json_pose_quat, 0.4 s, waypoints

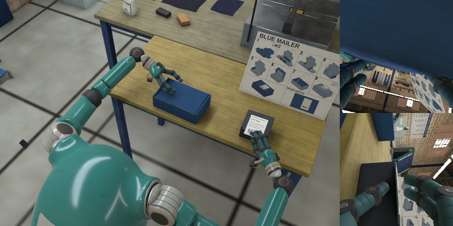R 569 -374 873, 66 75 1, 1 -1 100, 21, tips 0 -20 145, 12 19 146, -12 18 146. L 660 58 884, 3 -89 -45, 96 14 -22, 92, tips 0 55 145, 12 -54 146, -12 -53 147. Base. Camera -284 -489 1976, 55 34 -77, 51 -86 -1
{"right": {"position": [0.569, -0.374, 0.873], "rotation": [0.245, 0.253, 0.658, 0.666], "gripper": 0.021, "thumb": [0.000, -0.020, 0.145], "index": [0.012, 0.019, 0.146], "middle": [-0.012, 0.018, 0.146]}, "left": {"position": [0.660, 0.058, 0.884], "rotation": [0.331, 0.510, 0.680, -0.409], "gripper": 0.092, "thumb": [0.000, 0.055, 0.145], "index": [0.012, -0.054, 0.146], "middle": [-0.012, -0.053, 0.147]}, "base": [0.000, 0.000, 0.000]}

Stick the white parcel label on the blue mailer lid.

{"right": {"gripper": 0.008, "thumb": [0.000, -0.013, 0.145], "index": [0.012, 0.012, 0.146], "middle": [-0.012, 0.010, 0.146]}, "left": {"middle": [-0.012, -0.054, 0.147]}}
